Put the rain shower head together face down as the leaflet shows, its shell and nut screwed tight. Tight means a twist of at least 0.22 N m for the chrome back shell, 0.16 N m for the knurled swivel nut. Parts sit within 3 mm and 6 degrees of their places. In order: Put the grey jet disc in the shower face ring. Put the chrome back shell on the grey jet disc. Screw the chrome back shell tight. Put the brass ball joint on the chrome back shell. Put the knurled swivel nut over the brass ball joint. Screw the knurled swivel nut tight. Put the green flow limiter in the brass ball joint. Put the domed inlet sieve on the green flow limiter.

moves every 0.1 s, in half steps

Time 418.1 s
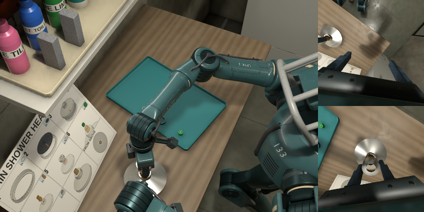C554 R483777393499600499521500402047e527731455 L482741329500600501490501400110e548707298

R500508500
R500506500
hold
R500502500
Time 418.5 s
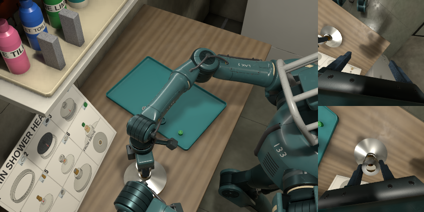C554 R482779393499600499521500402047e526731455 L482741329500600501490501400110e548707298

hold
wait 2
R502502502
R503506504
R502514502
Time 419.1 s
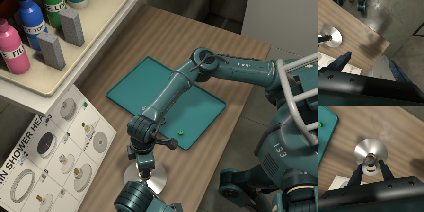C554 R483780394499600499521500402047e526732456 L482741329500600501490501400110e548707298

R500520500
R500522500
R500520500
R500522500
